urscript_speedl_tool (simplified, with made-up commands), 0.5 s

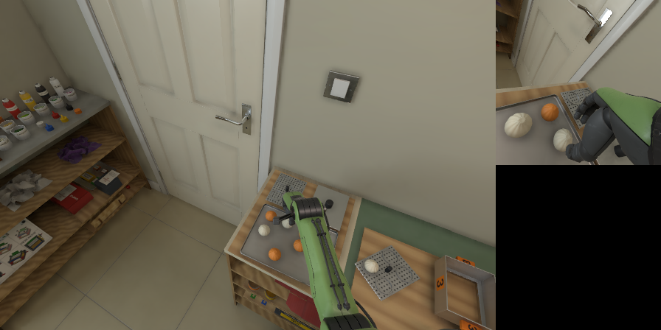R 145 743 439, 7 100 1, -9 0 100, 46, tips 15 17 124, 23 77 125, 6 78 125, -10 40 66. Base. Camera 822, 0 74 67, 100 0 0

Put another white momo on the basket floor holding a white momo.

speedl(in_tool([0.005, -0.002, 0.081, 0.00, 0.01, -0.02]), a=5)
rq_move(133)
set_thumb([0.000, 0.000, 0.000])
set_index([0.000, 0.000, 0.000])
set_middle([0.000, 0.000, 0.000])
set_ring([0.000, 0.000, 0.000])
set_base([0.000, 0.000, 0.000])
